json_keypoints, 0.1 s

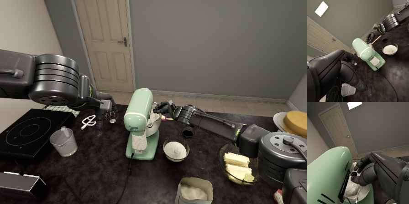R 702 106 258, 12 85 -52, 99 -14 0, 15, tips 13 23 104, 18 51 104, 3 51 104, -10 49 102, -23 50 92. L 430 207 420, 0 0 -100, -100 0 0, 81, tips 13 10 103, 18 -89 104, 3 -90 105, -11 -90 102, -24 -88 86. Camera 142 21 718, 79 14 -59, 18 -98 0
{"right": {"points": [687.4, 4.6, 320.0, 684.1, 108.8, 257.8, 719.2, 103.7, 257.7], "thumb": [12.5, 23.1, 104.5], "index": [17.9, 51.0, 104.3], "middle": [3.5, 51.3, 104.0], "ring": [-10.4, 48.7, 102.5], "little": [-23.2, 50.0, 92.2]}, "left": {"points": [430.2, 207.8, 539.9, 379.7, 207.3, 420.0, 480.3, 207.5, 419.8], "thumb": [12.6, 10.3, 103.3], "index": [17.8, -89.0, 104.3], "middle": [3.3, -89.5, 105.3], "ring": [-10.6, -90.1, 102.1], "little": [-23.7, -87.9, 85.7]}}

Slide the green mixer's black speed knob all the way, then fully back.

{"right": {"points": [679.8, -37.9, 345.2, 658.5, 68.9, 283.4, 729.1, 59.1, 283.2], "thumb": [12.5, 5.1, 103.5], "index": [16.9, 73.0, 104.3], "middle": [3.5, 73.3, 104.0], "ring": [-10.4, 69.7, 102.5], "little": [-23.2, 71.1, 92.2]}, "left": {"points": [429.5, 204.1, 540.7, 379.1, 204.0, 420.7, 479.7, 204.2, 420.7]}}
